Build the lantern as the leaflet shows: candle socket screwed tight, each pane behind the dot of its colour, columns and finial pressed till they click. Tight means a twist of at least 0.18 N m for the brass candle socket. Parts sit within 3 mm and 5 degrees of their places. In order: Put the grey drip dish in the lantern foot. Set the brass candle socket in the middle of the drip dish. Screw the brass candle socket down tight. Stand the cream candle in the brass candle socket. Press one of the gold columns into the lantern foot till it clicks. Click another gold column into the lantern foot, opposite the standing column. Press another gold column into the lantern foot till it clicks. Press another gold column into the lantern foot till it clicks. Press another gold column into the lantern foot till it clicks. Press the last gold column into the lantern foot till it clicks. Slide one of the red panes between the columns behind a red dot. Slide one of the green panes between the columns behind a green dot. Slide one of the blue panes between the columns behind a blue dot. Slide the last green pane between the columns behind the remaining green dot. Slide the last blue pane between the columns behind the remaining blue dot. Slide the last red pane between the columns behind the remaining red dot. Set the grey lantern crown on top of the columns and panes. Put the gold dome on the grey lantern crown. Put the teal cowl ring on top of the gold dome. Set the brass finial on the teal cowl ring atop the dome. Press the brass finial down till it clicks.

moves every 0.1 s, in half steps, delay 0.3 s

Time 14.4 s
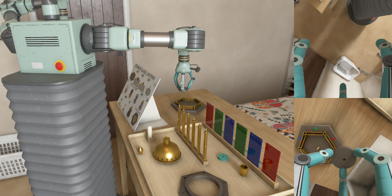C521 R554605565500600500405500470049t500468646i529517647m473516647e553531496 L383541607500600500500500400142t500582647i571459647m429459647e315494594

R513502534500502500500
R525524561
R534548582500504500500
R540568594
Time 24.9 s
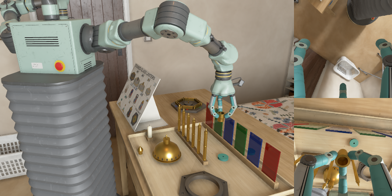C521 R576602470503600501491501400026t500478646i518510646m482510646e527507433 L383541607500600500500500400142t500582647i571459647m429459647e315494594

R467500634502472499500
R471500635502470499500
R475500636500470500500
R480500636500470500500e555540588
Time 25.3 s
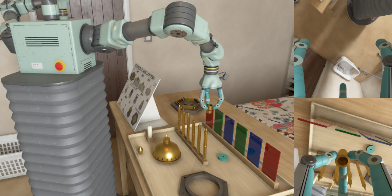C521 R570602493502600502507502400026t500478646i518510646m482510646e535509443 L383541607500600500500500400142t500582647i571459647m429459647e315494594

R484500635500472500500e552548593
R486498636502472499500e548558594
R491498637502472499500
R493496638502472499500
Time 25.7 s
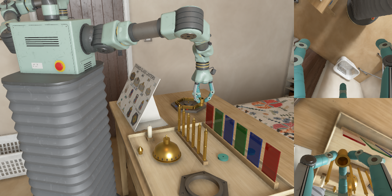C521 R567602515501600502524501403026t500478646i518510646m482510646e544514457 L383541607500600500500500400142t500582647i571459647m429459647e315494594

R497500637500472500500
R497500637500472500500
R497498637502470499500
R497498637502470499500
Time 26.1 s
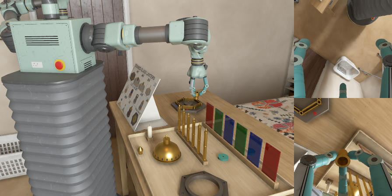C521 R566603536501600503538502407026t500478646i518510646m482510646e549521469 L383541607500600500500500400142t500582647i571459647m429459647e315493594

R497498637501472497500
R497504637501472497500i483491491m515490492
R498512635501472497500
R497532625502474499500
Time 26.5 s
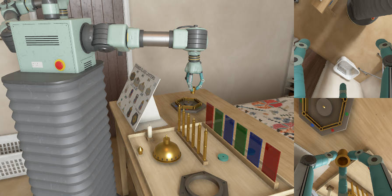C521 R566603559500600503553502415026t500478646i518510646m482510646e553530489 L383541607500600500500500400142t500582647i571459647m429459647e315493594

R497554610499476498500
R497584576499484498500
R498602540501490497500
R499598511
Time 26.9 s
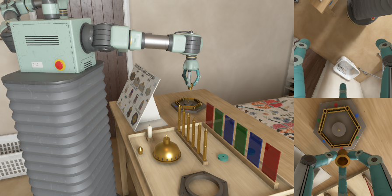C521 R566606582500600503566502425026t500478646i518510646m482509646e551538511 L383541607500600500500500400142t500582647i571459647m429459647e315493594

R499576498e484552522
R499542496
R497518497
hold
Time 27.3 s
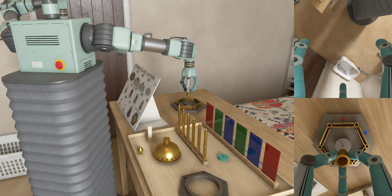C521 R566621592500600503571502430026t500478646i518510646m482509646e546546524 L383541607500600500500500400142t500582647i571459647m429459647e315493594

hold
hold
hold
R499504496
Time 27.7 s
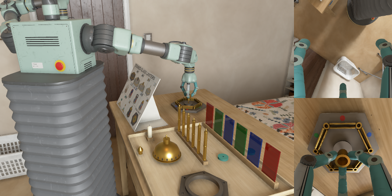C521 R566627592500600503571502430026t500478646i518510646m482509646e544550524 L383541607500600500500500400142t500582647i571459647m429459647e315493594

R498510494
hold
R497504497
hold
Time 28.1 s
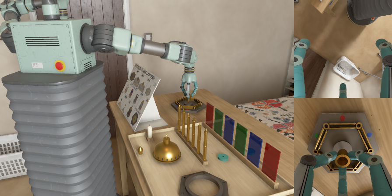C521 R566628592500600503571502430026t500478646i518510646m482509646e544551524 L383541607500600500500500400142t500582647i571459647m429459647e315493594

hold
hold
R499498498
R499502498500502500500
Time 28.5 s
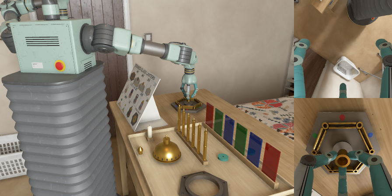C521 R566629592500600503571502430026t500478646i518510646m482509646e544551524 L383541607500600500500500400142t500582647i571459647m429459647e315494594

R497506499
R497508497
R497508497t500511496i484490491
R497506497
R497502499
hold
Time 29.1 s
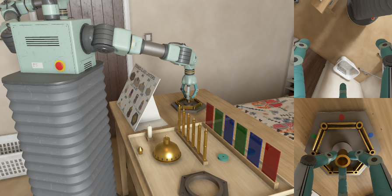C521 R566631591500600503571502429026t500478646i518510646m482509646e544552525 L383541607500600500500500400142t500582647i571459647m429459647e315494594

hold
hold
R497500499499542503500
R497500499499586503500
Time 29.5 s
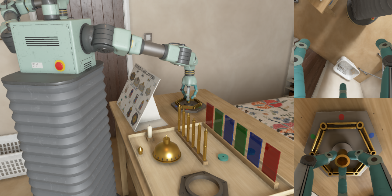C521 R566632591500600503571502429026t500477647i518509646m482509646e543552525 L383541607500600500500500400142t500582647i571459647m429459647e315493594

R497500499499622504500
R497500499501632504500
R497500499501634504500
R497500499501636504500
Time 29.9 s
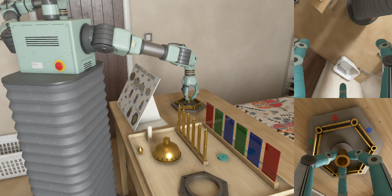C521 R566632591500600503541503409026t500477646i518509645m482509646e543553525 L383541607500600500500500400142t500582647i571459647m429459647e315494594

R499500498499636504500
R499500498499636504500
R499500498499636504500
R499500498499638504500
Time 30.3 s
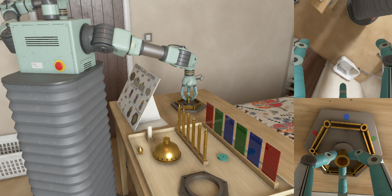C521 R566632591500600504475503403026t500478646i518509645m482509646e543554525 L383541607500600500500500400142t500582647i571459647m429459647e315494594

R501500497501638504500
R501500497501636504500
R501500497501636504500
R501500497499636504500
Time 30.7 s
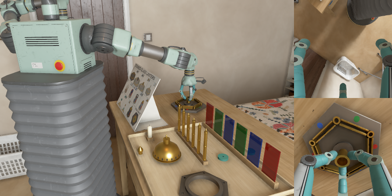C521 R566632592500600504410501456026t500478646i518509645m482509646e542557525 L383541607500600500500500400142t500582647i571459647m429459647e315494594

R501500496499636504500e487524506
R501500496499636504500
R501500496501636504500
R501500496501638504500
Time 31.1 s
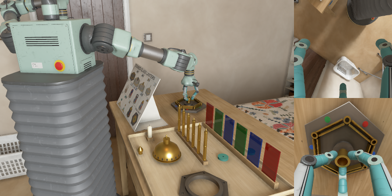C521 R566632592500600504405499531026t500478646i518510645m482510646e541559524 L383541607500600500500500400142t500582647i571459647m429459647e315494594

R501498496501638504500i484491492m515489491e494510506
R500500494501638504500e498502507
R500500494501636504500
R498498494501628504500
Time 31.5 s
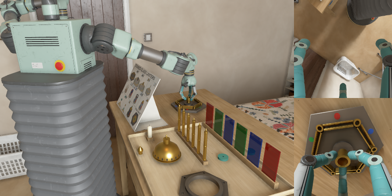C521 R566632592501600504454497589026t500478646i518510645m482510646e540562524 L383541607500600500500500400142t500582647i571459647m429459647e315494594

R498500494501594504500
hold
hold
hold
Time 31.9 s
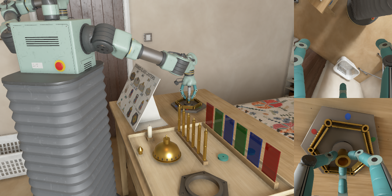C521 R566632592501600503524496597026t500479646i518510646m482510646e540563524 L383541607500600500500500400142t500582647i571459647m429459647e315494594

hold
Rt500507497i487493493m512491493
Rt500502499i495497498m504497498
Rt500499500i501500500m499500500
Rt500498500i502501500m498501500
Rt500497500i502501500m497501500
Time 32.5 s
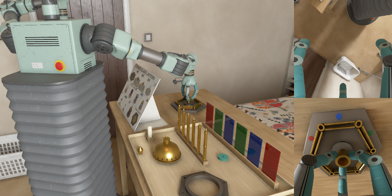C521 R566632592501600504532496595027t500478646i519511646m481510646e540563524 L383541607500600500500500400142t500582647i571459647m429459647e315494594

Rt500496500i503501500m497501500
hold
Rt500499500
Rt500499500m499501500
R496494499496500499500i501501500m499501500
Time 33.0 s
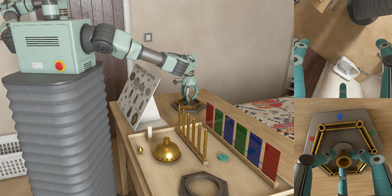C521 R566632591501600504532496595036t500474646i522513646m478512646e540564524 L383541607500600500500500400142t500582647i571459647m429459647e315494594

R494492500492494500500m499501500
R492492502494456500500m499501500
R494494502496412499500
R496496499500378500500
R497496497500364500500
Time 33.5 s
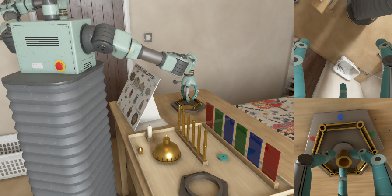C521 R566632592500600500527499596038t500473646i523514646m477513646e539563526 L383541607500600500500500400142t500582647i571459647m429459647e315494594

R499496496500362500500
R497496499500360500500
R497496499500360500500
R497496499500360500500
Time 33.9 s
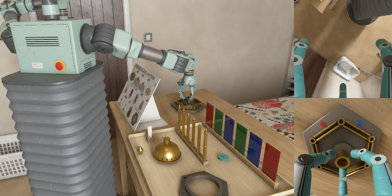C521 R565632592500600500456500590038t500473646i523514646m476513646e540560526 L383541607500600500500500400142t500582647i571459647m429459647e315494594

R497496497500360500500
R497496497500360500500
R497496497500360500500
R497496499502360499500
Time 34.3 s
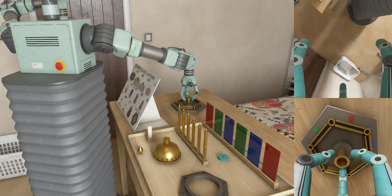C521 R565632592500600500405500531038t500473646i523514646m476513646e541557527 L383541607500600500500500400142t500582647i571459647m429459647e315494594

R499496498502360499500
R497496499500360500500
R497496499500360500500
R497496499500360500500
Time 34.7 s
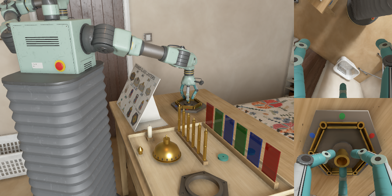C521 R565632592500600500412500453038t500473646i523514646m476513646e542554527 L383541607500600500500500400142t500582647i571459647m429459647e315494594

R497496499500360500500
R497496497500360500500
R497496497500360500500
R497496497500360500500
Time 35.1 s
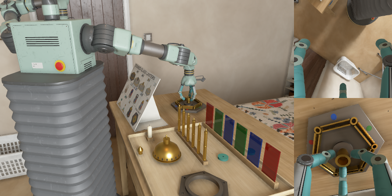C521 R565632592499600500463500407038t500473646i523514646m476513646e542553528 L383541607500600500500500400142t500582647i571459647m429459647e315494594

R497496499500360500500
R497494499502360499500
R497496499500360500500
R497496497500360500500
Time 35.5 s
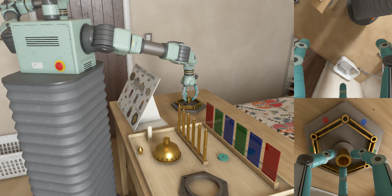C521 R565632592500600499551500414038t500473646i523514646m476513646e543550528 L383541607500600500500500400142t500582647i571459647m429459647e315494594

R497496499500360500500
R497496497500360500500
R499496498500360500500
R497496499500368500500
